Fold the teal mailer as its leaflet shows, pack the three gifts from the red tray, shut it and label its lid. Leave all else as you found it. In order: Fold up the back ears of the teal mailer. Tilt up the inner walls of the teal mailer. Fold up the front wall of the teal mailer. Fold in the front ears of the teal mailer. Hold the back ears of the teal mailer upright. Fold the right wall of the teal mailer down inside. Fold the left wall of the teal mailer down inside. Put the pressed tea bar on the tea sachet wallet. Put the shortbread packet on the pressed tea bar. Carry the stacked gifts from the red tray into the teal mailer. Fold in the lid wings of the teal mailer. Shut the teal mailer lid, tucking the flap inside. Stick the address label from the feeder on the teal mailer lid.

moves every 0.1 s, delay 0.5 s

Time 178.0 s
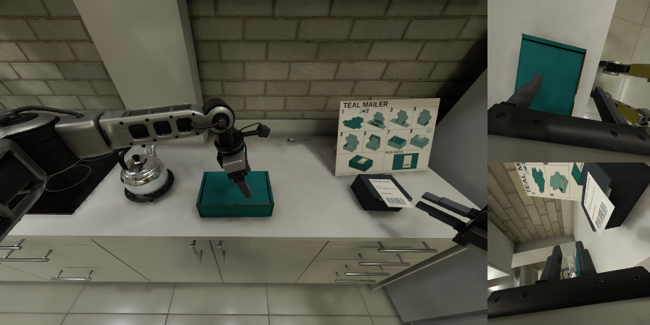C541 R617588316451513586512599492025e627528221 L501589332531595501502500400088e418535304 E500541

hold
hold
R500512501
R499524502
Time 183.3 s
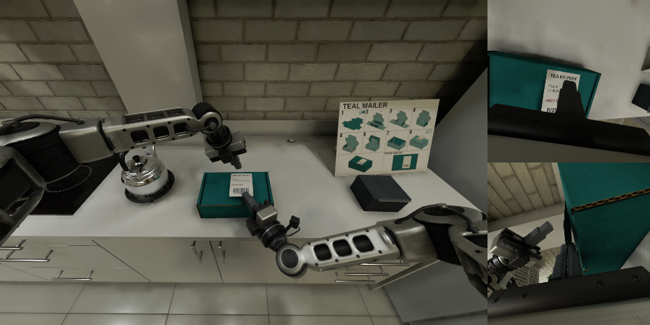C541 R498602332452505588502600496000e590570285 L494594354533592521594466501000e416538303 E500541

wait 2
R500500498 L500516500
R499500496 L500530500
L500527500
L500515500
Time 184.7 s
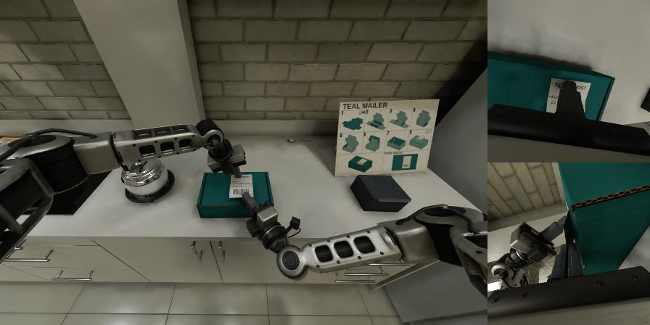C541 R498602331452504587502600496012e591570285 L494605354533592522594466501000e417544302 E500541

R510500481
R513498483
R526488489 L500498499
R541478495500500500540e538471484 L500493496
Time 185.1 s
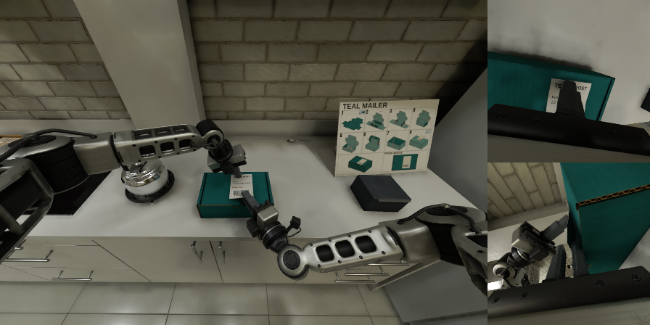C541 R499601330452505587502600496012e591569285 L494605354533592522594466501000e417544302 E500541

R548472497500500500540 L500494489
R548471497500500500540 L500499484
R548472497500500500515 L500507488
R548472497 L500510495
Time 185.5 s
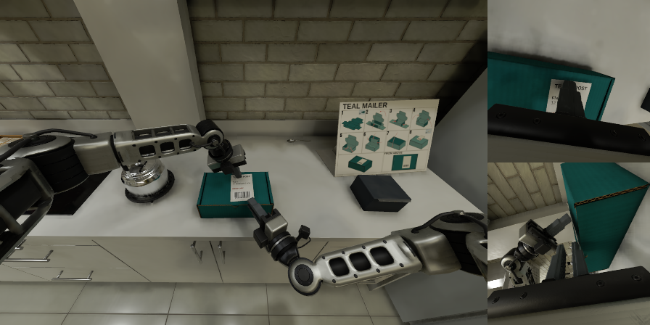C541 R504600323451505587502600495012e595569281 L494605354533592522594466501000e417544302 E500541

R549472497 L500508499
R545475498 L500504499
R528485499 L500498498
R510495500 L500493496
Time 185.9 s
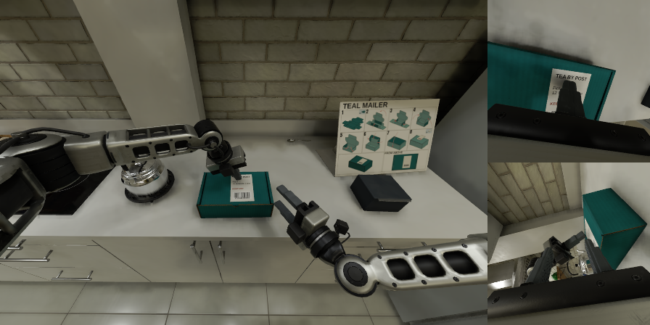C541 R524588321452506587502600495060e613555271 L494603350533592521594466501000e414543301 E500541

R501499501 L500494489
L500499484
L500507487
R500500500 L500511495
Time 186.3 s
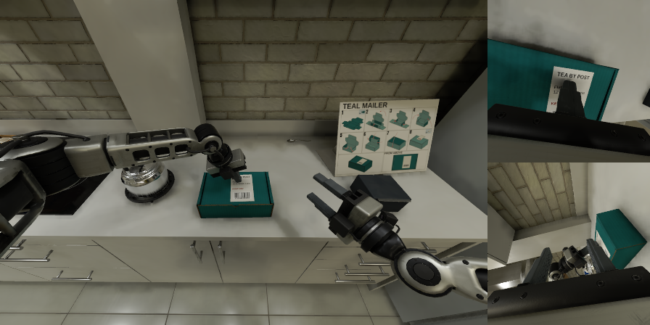C541 R544578320452506587503600495060e626539248 L494605349533592522594466501000e414544301 E500541

L500508500
L500504500
L500498499
L500493497
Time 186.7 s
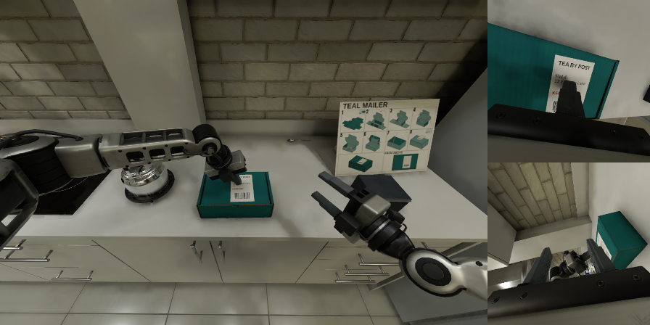C541 R545577320451506587502600495060e627537244 L494603344533592522594466501000e412543300 E500541

L500494489e495493499
L501499483
L501507487
L500510496
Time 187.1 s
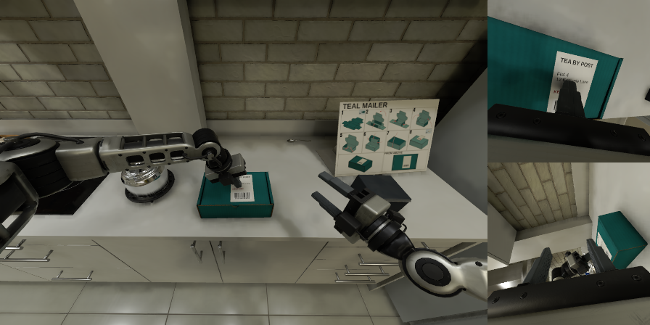C541 R545577320452505587502600495060e627537244 L494605343533592522594466501000e412544300 E500541

L499508500
L499504500
L499498499
L499493496
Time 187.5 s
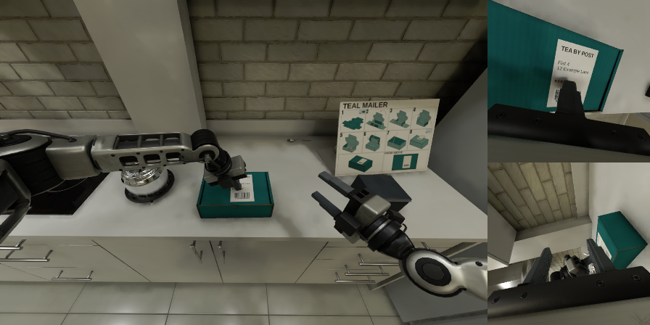C541 R545577320452505587502600495060e627537244 L494604338533592522594466501000e410542300 E500541

L500494488
L501499483
L501507487
L500511495
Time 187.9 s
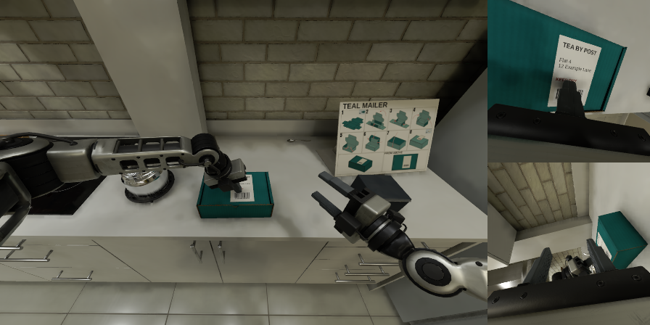C541 R545577320452505587502600495060e627537244 L494605338533592522594466501000e410543299 E500541

L500508499
L499502500
L494487501
L486471501
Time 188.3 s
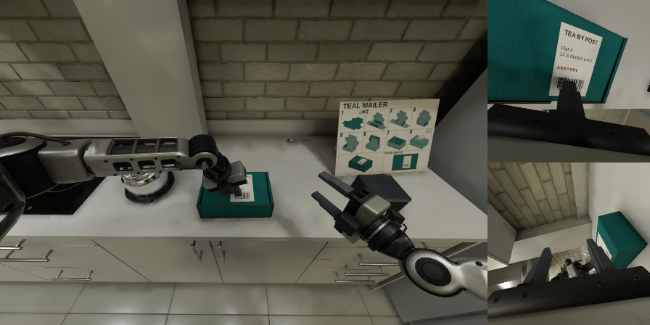C541 R544577320452505587502600495060e627537244 L494604333533592522594466501000e408543299 E500541

L472469501500500501500
L460479501500500502540e471483483
L455485502500500503540
L454486502499500502540
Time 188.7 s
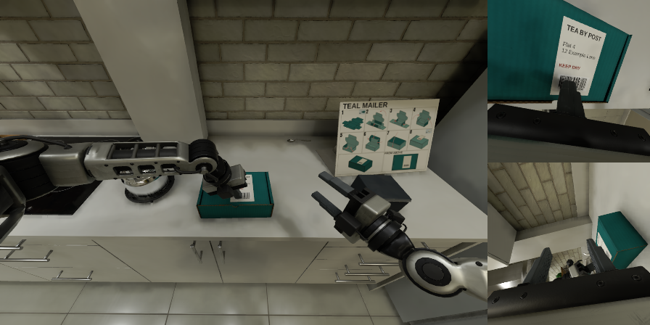C541 R545577320452505587502600495060e627537244 L494605332533592521594466501000e408544298 E500541

L454486501499500502520
L454486501500500502500
L454487502500500503500
L454487502
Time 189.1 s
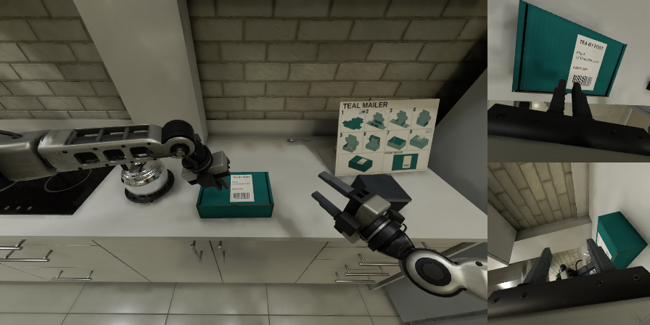C541 R545577320452505587502600495060e627537244 L480594333531592522595468501028e399537294 E500541

L454487502500500502500
L457488501500500503500
L473492501
hold
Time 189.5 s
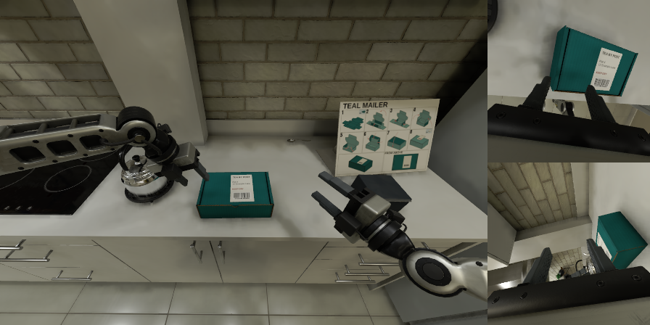C541 R545577320452505587502600495060e627537244 L461588333528593522596471501060e387533283 E500541

hold
hold
L500500500
hold
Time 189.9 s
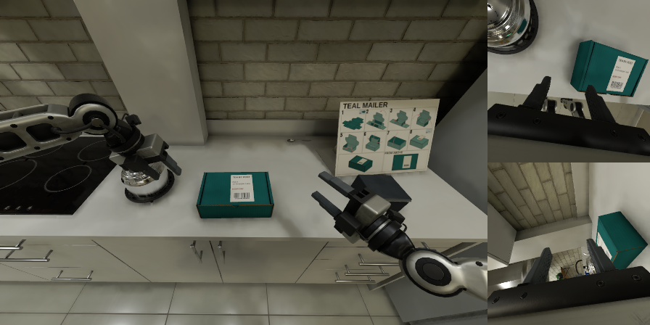C541 R545577320452505587502600495060e627537244 L442582334525594522597474501060e378531272 E500541

hold
hold
hold
hold
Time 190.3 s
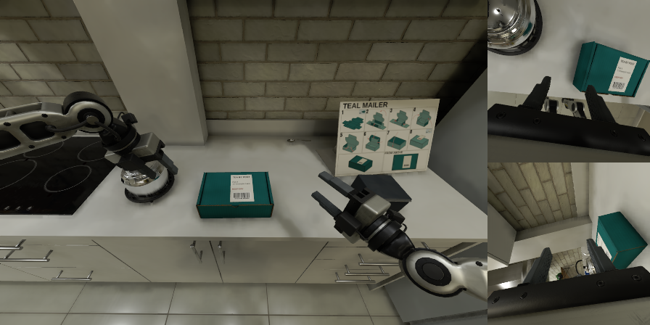C541 R545577320452505587502600495060e627537244 L441582334525594521597474501060e378531270 E500541

hold
hold
hold
hold
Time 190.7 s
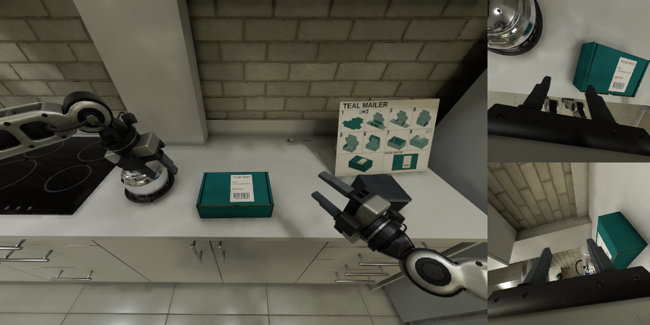C541 R545577320452505587502600495060e627537244 L441582334525594521597474501060e378531270 E500541

hold
hold
hold
hold
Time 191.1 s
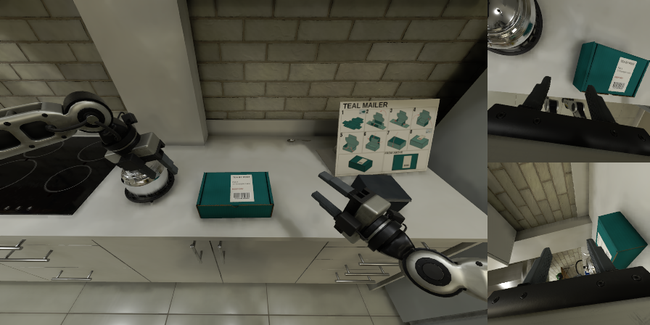C541 R545577320452505587502600495060e627537244 L441582334525594521597474501060e378531270 E500541

done
